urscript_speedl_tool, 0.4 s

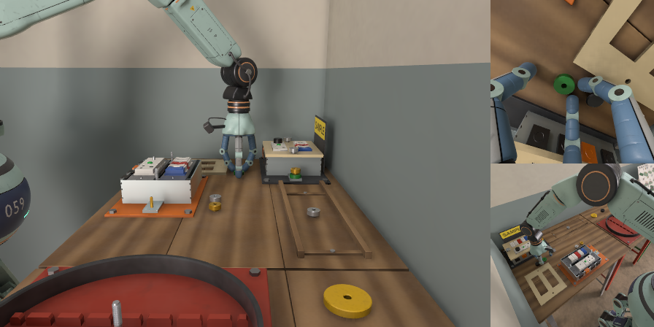R -17 254 977, 0 100 -1, -3 1 100, 46, tips 0 -58 147, 15 9 147, -15 9 147. Base. Camera 271, 0 24 97, 100 0 0

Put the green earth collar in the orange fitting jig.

speedl(in_tool([0.001, -0.060, 0.004, 0.00, 0.00, 0.00]), a=5)
rq_move(173)
set_thumb([0.000, 0.000, 0.000])
set_index([0.000, 0.000, 0.000])
set_middle([0.000, 0.000, 0.000])
set_base([0.000, 0.000, 0.000])
